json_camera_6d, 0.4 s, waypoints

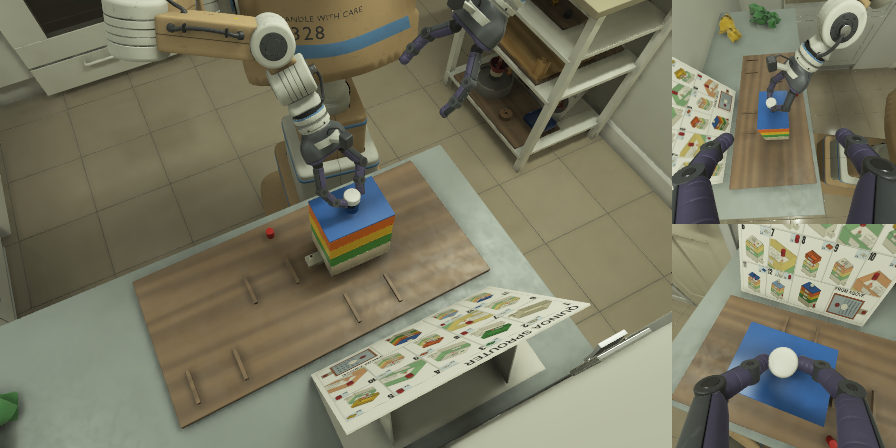R 27 -54 915, 42 78 47, -73 60 -33, 25, tips 0 -22 145, 0 20 146. L 148 -231 800, -59 62 52, -43 -78 45, 112, tips 0 65 146, 0 -64 147. Base. Camera 988, -1 -49 -87
{"right": {"position": [0.027, -0.054, 0.915], "rotation": [0.532, 0.205, -0.821, -0.733, 0.597, -0.326], "gripper": 0.025, "thumb": [0.000, -0.022, 0.145], "index": [0.000, 0.020, 0.146]}, "left": {"position": [0.148, -0.231, 0.800], "rotation": [-0.687, -0.044, -0.725, -0.426, -0.785, 0.451], "gripper": 0.112, "thumb": [0.000, 0.065, 0.146], "index": [0.000, -0.064, 0.147]}, "base": [0.000, 0.000, 0.000]}

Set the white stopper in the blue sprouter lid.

{"right": {"position": [0.027, -0.048, 0.925], "rotation": [0.532, 0.205, -0.822, -0.734, 0.596, -0.326], "gripper": 0.010, "thumb": [0.000, -0.006, 0.140], "index": [0.000, -0.003, 0.137]}, "left": {"position": [0.148, -0.231, 0.800], "rotation": [-0.687, -0.044, -0.725, -0.426, -0.785, 0.451], "gripper": 0.112, "thumb": [0.000, 0.065, 0.146], "index": [0.000, -0.064, 0.147]}, "base": [0.000, 0.000, 0.000]}
